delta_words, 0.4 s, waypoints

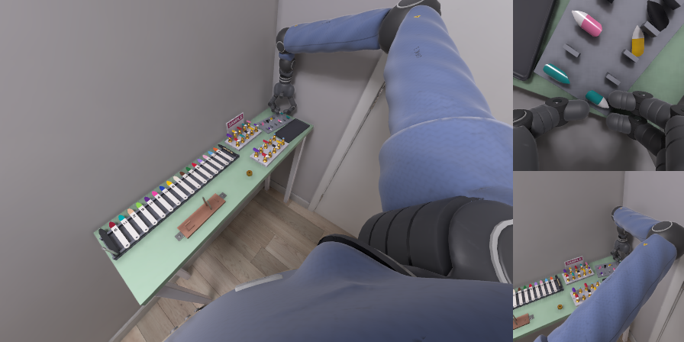R 146 558 916, 1 100 3, -94 0 34, 20, tips 0 -22 158, 15 21 160, -15 21 160. Base. Camera 572, 0 77 64, 100 0 0

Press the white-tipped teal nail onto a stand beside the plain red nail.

R left 1 down 1 near 1 ccw 2 close 5t500505500i500496500m500496500 B500500500
